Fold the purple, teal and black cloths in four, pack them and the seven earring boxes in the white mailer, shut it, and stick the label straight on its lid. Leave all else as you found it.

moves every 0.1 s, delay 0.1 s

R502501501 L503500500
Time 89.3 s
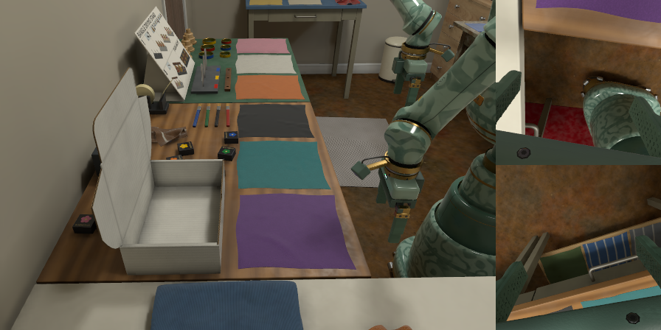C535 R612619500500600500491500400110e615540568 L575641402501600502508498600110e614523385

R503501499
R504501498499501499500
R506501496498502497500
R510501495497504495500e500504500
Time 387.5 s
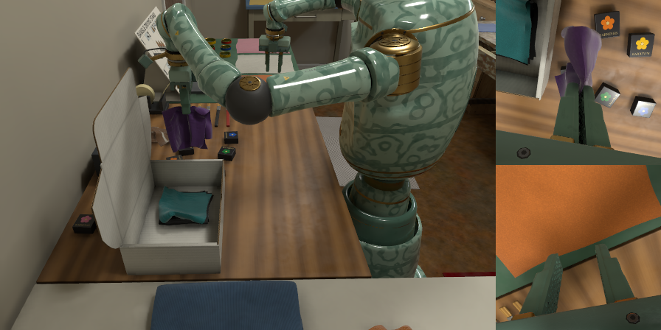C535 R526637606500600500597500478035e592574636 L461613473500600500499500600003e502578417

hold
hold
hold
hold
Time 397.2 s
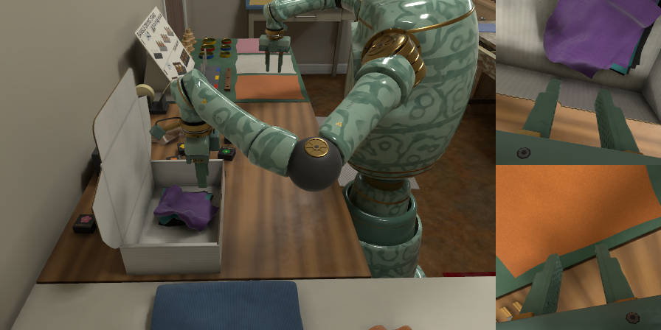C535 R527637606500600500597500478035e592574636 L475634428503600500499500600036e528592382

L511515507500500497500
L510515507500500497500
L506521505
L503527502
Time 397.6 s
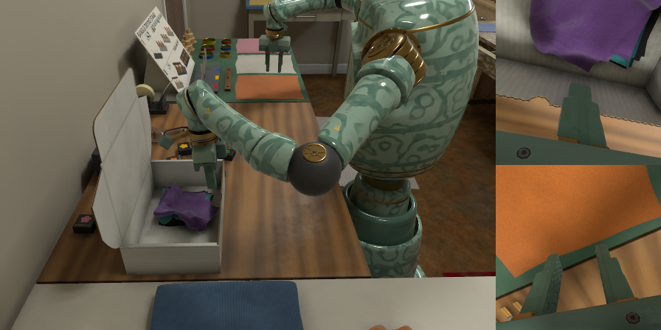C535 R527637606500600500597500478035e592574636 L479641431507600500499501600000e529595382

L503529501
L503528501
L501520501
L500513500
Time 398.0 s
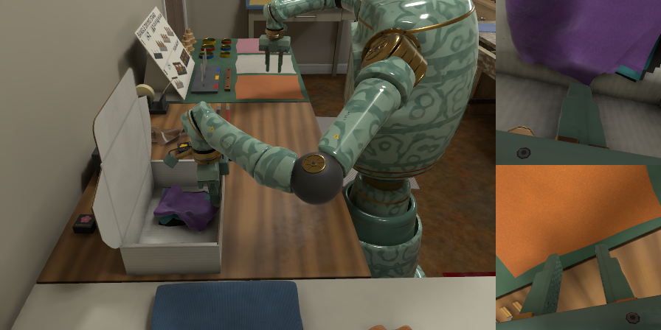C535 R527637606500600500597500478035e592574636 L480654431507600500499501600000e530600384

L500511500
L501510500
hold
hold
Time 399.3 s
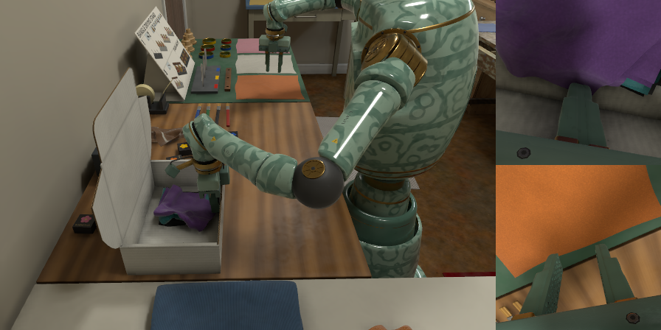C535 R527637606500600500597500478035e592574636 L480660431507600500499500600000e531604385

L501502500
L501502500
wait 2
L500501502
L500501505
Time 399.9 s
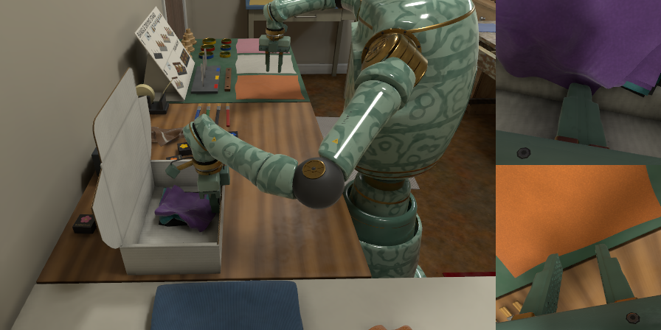C535 R527637606500600500597500478035e592574636 L480660431507600500499500600000e531604385

L501501507
L501501507
L500501507
L500501507e499506505
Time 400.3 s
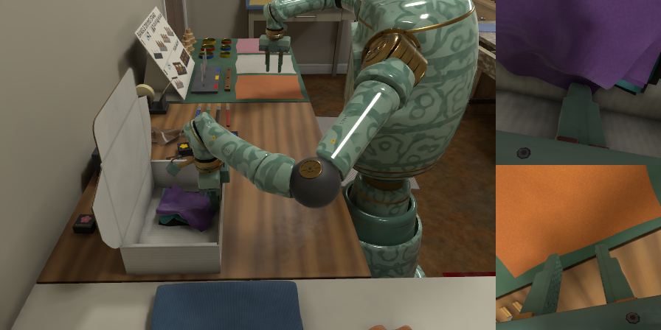C535 R527637606500600500597500478035e592574636 L480660434507600500499501600000e530604386

L500501507
L501501507
L501501505
hold
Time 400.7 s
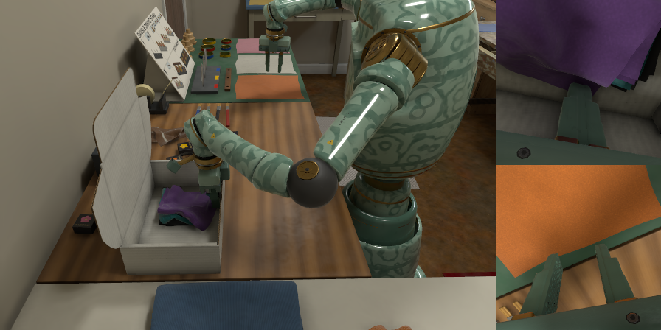C535 R527637606500600500597500478035e592574636 L480660437507600500499500600000e529606388

hold
hold
L500501503
L500501506
L500500507
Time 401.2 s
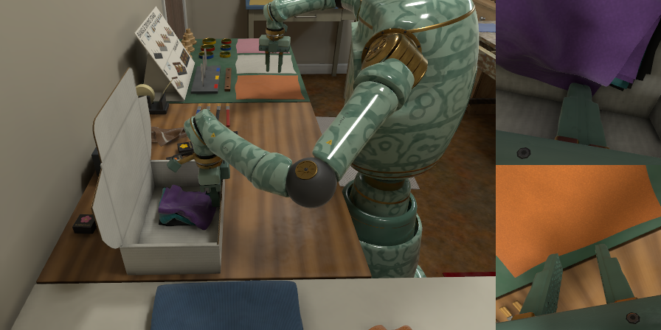C535 R527637606500600500597500478035e592574636 L480660438507600500499501600000e529606388

L500500508
L500501508
L500500507
L500500507
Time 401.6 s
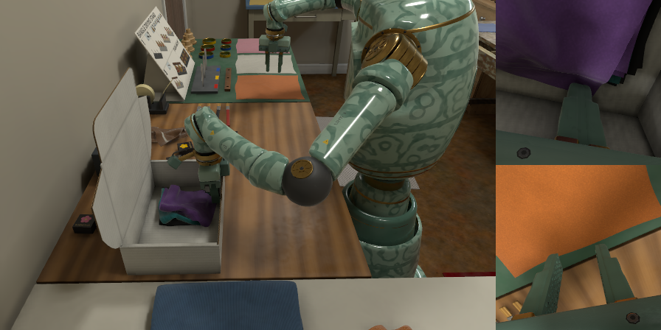C535 R527637606500600500597500478035e592574636 L480660441507600500499501600000e528607390

L499500506
L500500504
hold
hold
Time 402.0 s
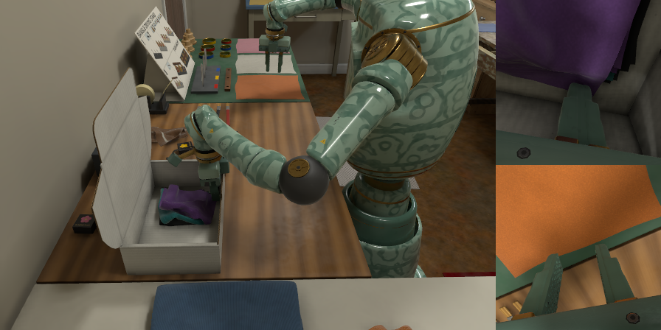C535 R527637606500600500597500478035e592574636 L479660443507600500499500600000e526607392

hold
L500494500
L500488500
L501484500
L501483500
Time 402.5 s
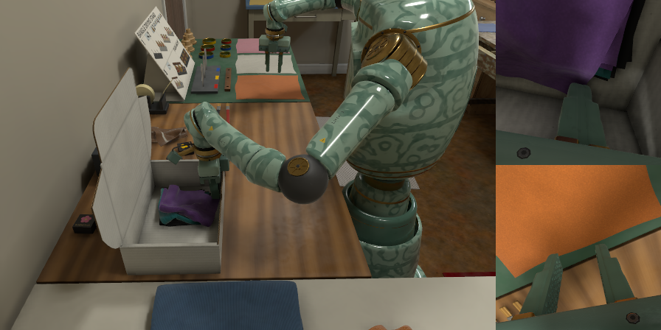C535 R527637606500600500597500478035e592574636 L479658443507600500499500600000e526606391

L499477500500500501500
L497470501500500503500
L496467502500500503500
L496466503500500503500
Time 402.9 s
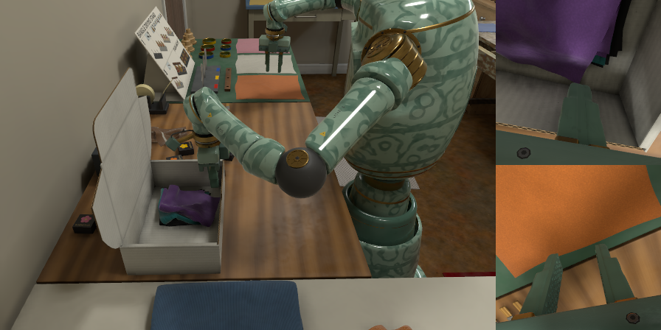C535 R527637606500600500597500478035e592574636 L479648443505600500499500600000e524601390

L496467502500500503500
L496469502500500502500
L498481502500500501500
hold
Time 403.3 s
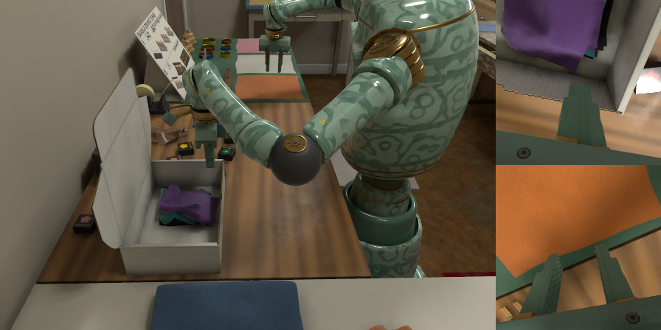C535 R527637606500600500597500478035e592574636 L477633444500600500499500600000e521593389

hold
L500500506500507500510e497506505
L501500513500514500514e494508510
L501500516500516500500e493507511
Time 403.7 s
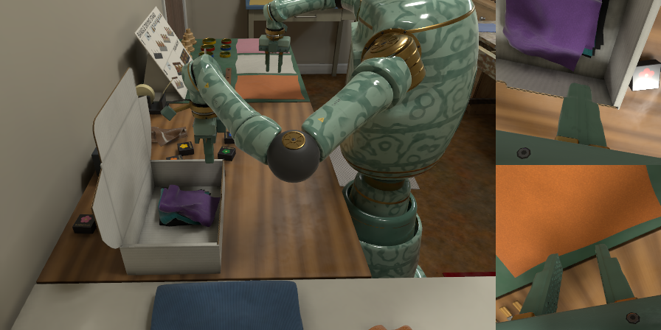C535 R527637606500600500597500478035e592574636 L477632446500600500503500600003e520593390

L501500515500515500507
L501501515500515500500
L501500515501516500507
L501500515501515500500
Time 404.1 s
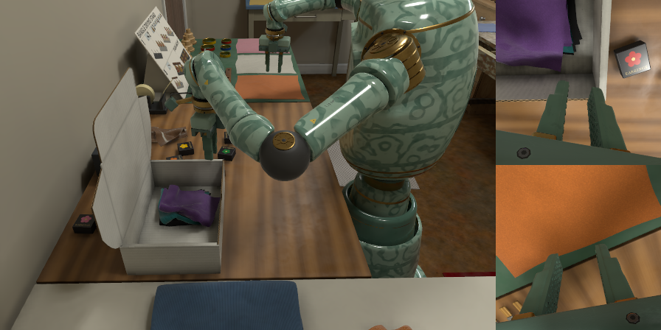C535 R527637606500600500597500478035e592574636 L477632453500600500527500596021e517596395

L501501515500515500507
L501500515500516500500
L501500515500515500507
L501500515500515500500e495507514
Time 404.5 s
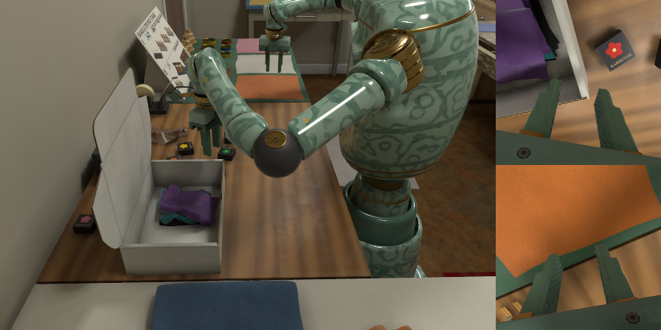C535 R527637606500600500597500478035e592574636 L477632459500600500549500587035e514597400

L501500515500515500507
L501501515500516500500
L501501515500516500507
L501500515500515500500
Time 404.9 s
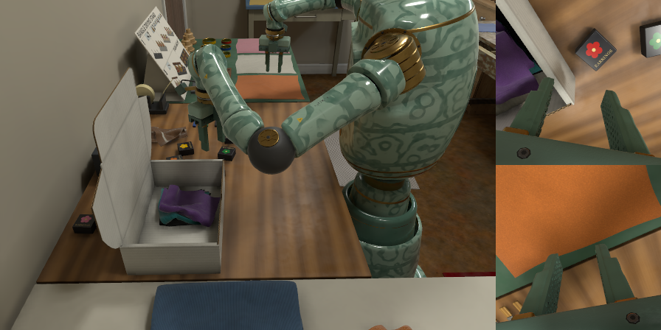C535 R527637606500600500597500478035e592574636 L478633466500600500568500573049e512600406

L501501514500515500500e495500509
L501511509501516500500e500507506
L501520504501517500500e506516504
L501525502500517501500
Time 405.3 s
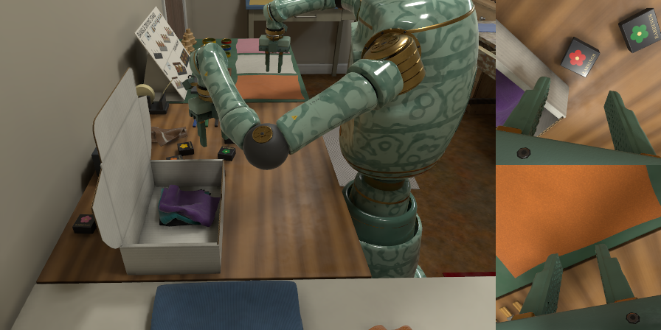C535 R527637606500600500597500478035e592574636 L478635472500600500584500554056e510601411

L501523501500515501503
L501514501500509500500
hold
hold
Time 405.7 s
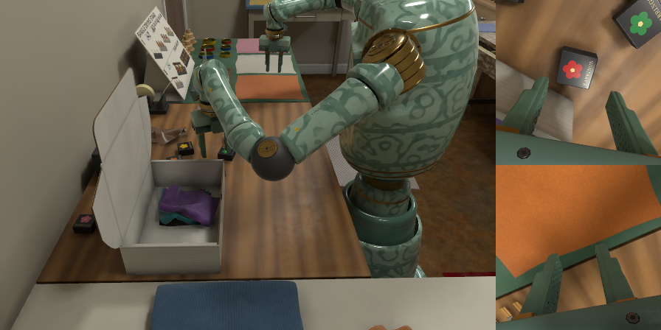C535 R527637606500600500597500478035e592574636 L478644472500600500594500535059e513609413

hold
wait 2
Le498495497
Le494484492
Le492475489
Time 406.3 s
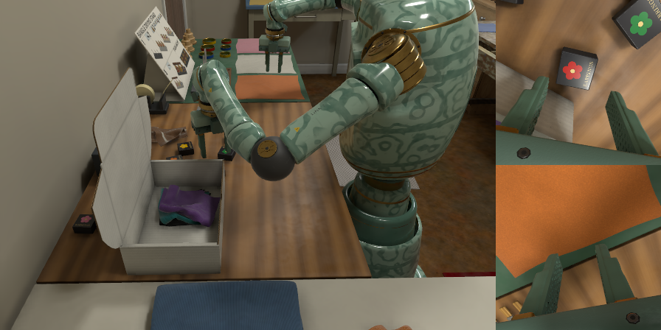C535 R527637606500600500597500478035e592574636 L478644472500600500594500535059e513609412

Le492472489
L500499499e492471490
Le492470492
Le493470494
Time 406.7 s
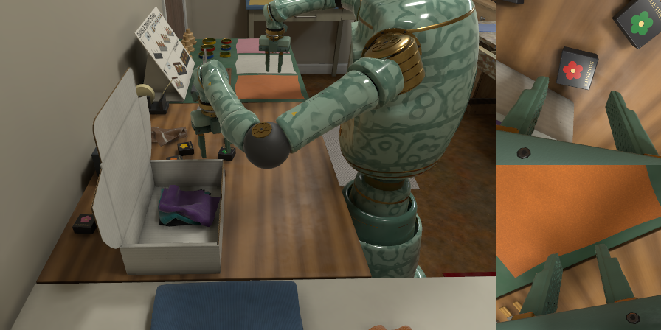C535 R527637606500600500597500478035e592574636 L478644472500600500594500535059e509597408

Le494470496
L500499499e494470498
Le495470499
hold
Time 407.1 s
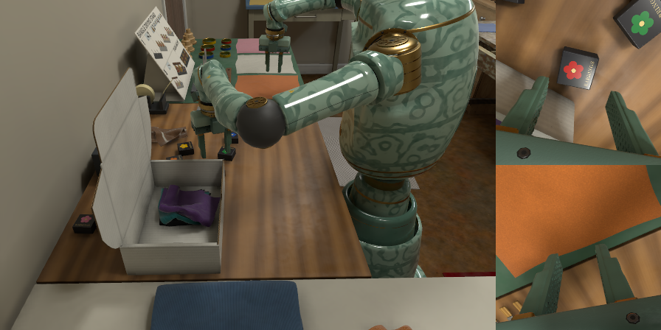C535 R527637606500600500597500478035e592574636 L478644472500600500594500535059e506584406

Le499492500
hold
hold
hold
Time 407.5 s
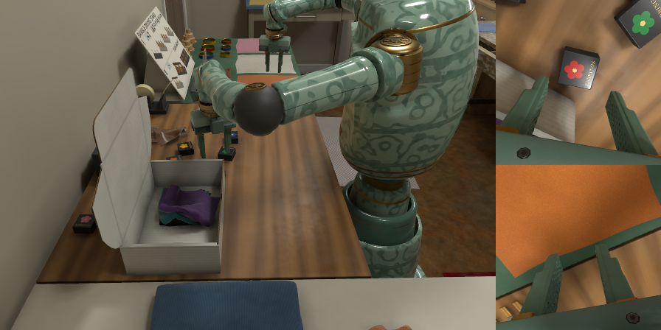C535 R527637606500600500597500478035e592574636 L478644472500600500594500535059e506578406

L499508500500500500497
L499517500
L499521500
L499520500501499501500
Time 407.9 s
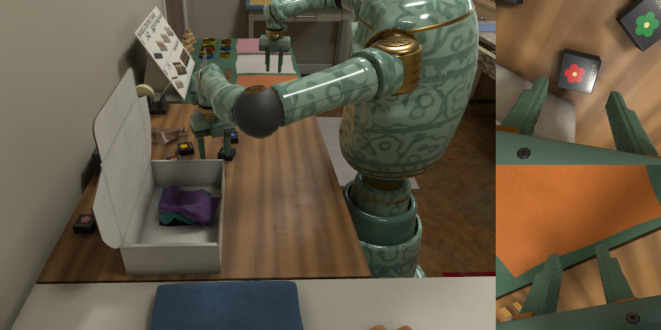C535 R527637606500600500597500478035e592574636 L478648472500600500594500535059e506580407

L499517500
L500515500
L500513500
L501512500
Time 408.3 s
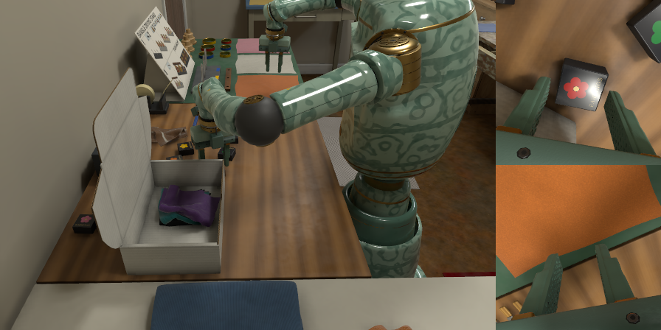C535 R527637606500600500597500478035e592574636 L477656473500600500593500536056e506585408

L501507500
hold
L500499500
hold
hold
